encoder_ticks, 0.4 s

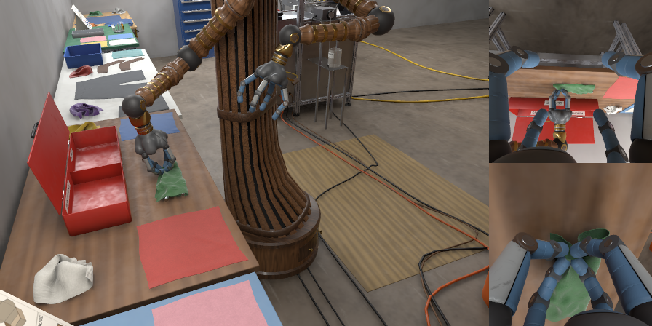R joints 0 -48 79 95 57 -94 -86, -158 -641 868, 14 18 -97, 98 11 16, 11, tips 0 -17 173, 14 -1 172, 0 14 171, -13 -1 171. L joints -19 68 -99 112 63 -62 -39, 121 -369 1071, -29 -38 -88, 94 6 -33, 129, tips 0 75 179, 74 0 179, 0 -74 179, -74 0 179. Torso joints 532. Base. Camera 715 -1546 1599, -42 75 -51, 88 47 -3
2048,1501,2948,3132,2697,978,1068,11,0,-17,173,14,-1,172,0,14,171,-13,-1,171,1832,2818,921,3326,2763,1339,1604,129,0,75,179,74,0,179,0,-74,179,-74,0,179,532,0,0,2048

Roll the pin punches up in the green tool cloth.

2068,1504,2929,3158,2660,1002,1079,17,0,-20,176,16,0,174,0,16,174,-15,0,175,1831,2818,921,3324,2764,1339,1604,130,0,75,179,75,0,179,0,-74,179,-74,0,179,532,0,0,2048
